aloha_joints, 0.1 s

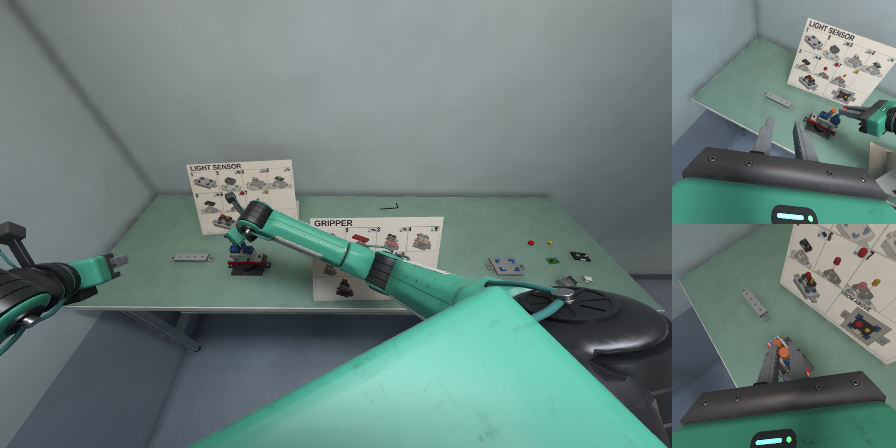R joints 42 6 -49 85 -155 67 15, 702 68 1050, 55 38 -74, 58 -82 0, 15. L joints 37 63 -37 132 -142 73 51, 573 300 1213, 75 -8 -65, -11 -99 0, 28. Torso joints 837. Base. Head -24 47. Camera 128 -31 1627, 62 -28 -73, -41 -91 0
[0.643, 1.102, -0.647, 2.305, -2.476, 1.280, 0.882, 0.25, 0.733, 0.113, -0.848, 1.475, -2.708, 1.173, 0.270, 0.14, 0.837, 0.000, 0.000, 0.000, -0.427, 0.823]

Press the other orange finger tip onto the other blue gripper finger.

[0.643, 1.102, -0.647, 2.305, -2.476, 1.280, 0.882, 0.25, 0.717, 0.115, -0.849, 1.481, -2.734, 1.159, 0.291, 0.00, 0.837, 0.000, 0.000, 0.000, -0.427, 0.822]
